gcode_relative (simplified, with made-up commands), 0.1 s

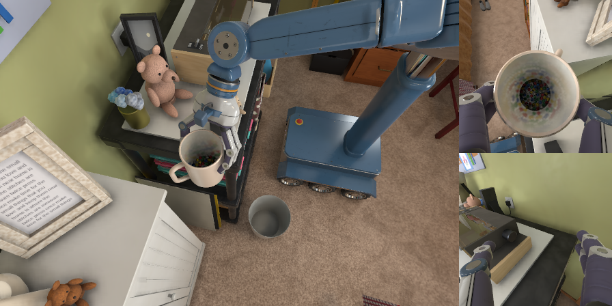R 642 -235 1121, 75 59 -31, 60 -79 -5, 126, tips 0 -75 146, 12 74 147, -12 74 147. L 536 643 1127, 15 54 -83, 97 -26 1, 82, tips 0 51 146, 12 -48 146, -12 -48 146. Camera 416 863 1628, 12 -42 -90, -97 -24 -2

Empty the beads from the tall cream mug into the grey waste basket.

T1 G91 G1 X0.5 Y0.4 Z0.1 A0.0 B0.1 C0.7 S126.1
T2 G91 G1 X-12.4 Y5.1 Z-7.3 A-0.4 B-0.2 C4.0 S67.2
